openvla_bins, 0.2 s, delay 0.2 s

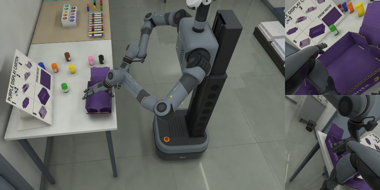R -132 -81 1551, -15 79 60, -49 47 -74, 96, tips 17 -13 122, 29 106 123, 6 110 124, -13 40 67. L -264 6 1483, -3 65 76, 100 0 3, 96, tips 13 30 113, 33 -143 96, 6 -141 112, -22 -144 97. Base. Camera 1989, 2 -65 -76

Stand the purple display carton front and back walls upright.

115 101 131 141 122 112 255 128 128 128 128 128 128 128 128 128 128 128 128 128 128 128 128 128 128 255 128 128 128 128 128 128 128 128 128 128 128 128 128 128 128
